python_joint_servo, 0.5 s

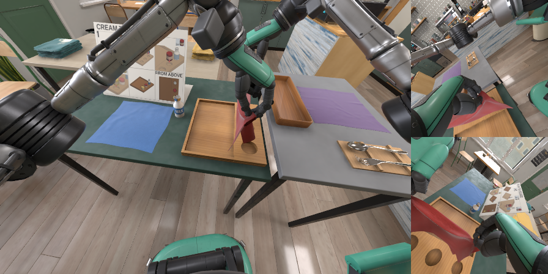R joints 96 48 -61 76 105 -87 -42, 590 -219 214, -1 -2 -100, 32 95 -2, 0, tips 18 44 122, 24 53 124, 6 46 124, -10 43 56, -22 42 51. L joints 90 6 -59 91 94 -85 -22, 403 -149 212, -1 0 -100, 25 97 -1, 0, tips 16 -56 120, 23 -69 124, 6 -67 124, -10 -43 56, -22 -42 51. Torso joints 182. Base. Camera 171 -14 421, 62 -12 -77, -15 -99 3
right.servo_j([1.680, 0.832, -1.065, 1.320, 1.829, -1.521, -0.727])
right.gripper.move(0.000)
right.move_thumb(0.018, 0.044, 0.122)
right.move_index(0.024, 0.053, 0.124)
right.move_middle(0.006, 0.046, 0.124)
right.move_ring(-0.010, 0.043, 0.056)
right.move_little(-0.022, 0.042, 0.051)
left.servo_j([1.578, 0.107, -1.030, 1.583, 1.636, -1.487, -0.391])
left.gripper.move(0.000)
left.move_thumb(0.016, -0.056, 0.120)
left.move_index(0.023, -0.069, 0.124)
left.move_middle(0.006, -0.067, 0.124)
left.move_ring(-0.010, -0.043, 0.056)
left.move_little(-0.022, -0.042, 0.051)
torso.move(0.182)
base.move(0.000, 0.000, 0.000)

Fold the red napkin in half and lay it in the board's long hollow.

right.servo_j([1.599, 0.780, -1.089, 1.168, 1.754, -1.446, -0.841])
right.move_thumb(0.016, 0.052, 0.118)
right.move_index(0.022, 0.048, 0.122)
right.move_middle(0.005, 0.041, 0.121)
right.move_ring(-0.010, 0.044, 0.056)
right.move_little(-0.021, 0.042, 0.051)
left.servo_j([1.456, 0.086, -1.096, 1.482, 1.537, -1.354, -0.503])
left.move_thumb(0.017, -0.059, 0.117)
left.move_index(0.022, -0.064, 0.123)
left.move_middle(0.006, -0.064, 0.123)
left.move_little(-0.021, -0.041, 0.052)
